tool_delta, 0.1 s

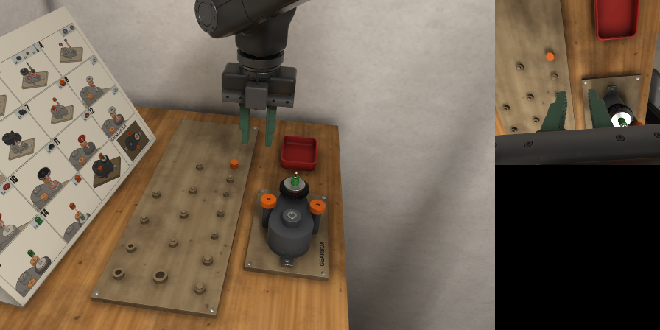R 26 393 588, 1 100 -1, 99 -1 -14, 28. Camera 498, 2 61 79, 100 -2 0

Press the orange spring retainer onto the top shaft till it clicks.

R529470524500500500500
